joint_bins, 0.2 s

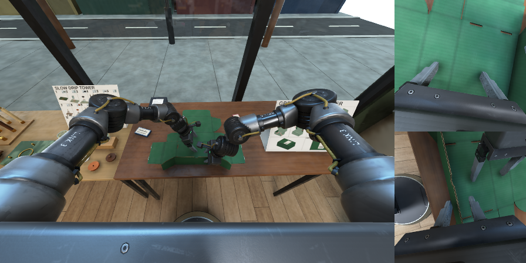R joints 80 19 -114 113 -47 -34 -99, 447 -46 69, 26 31 -92, 96 0 27, 40. L joints 77 9 -116 68 -37 11 -117, 567 14 18, 0 -43 -90, -100 0 0, 98. Torso joints 787. Base. Head 0 52. Camera 122 2 696, 62 0 -79, 0 -100 0

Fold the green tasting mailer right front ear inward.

127 148 129 117 127 180 115 93 128 129 128 129 128 128 128 232 128 128 128 128 128 128
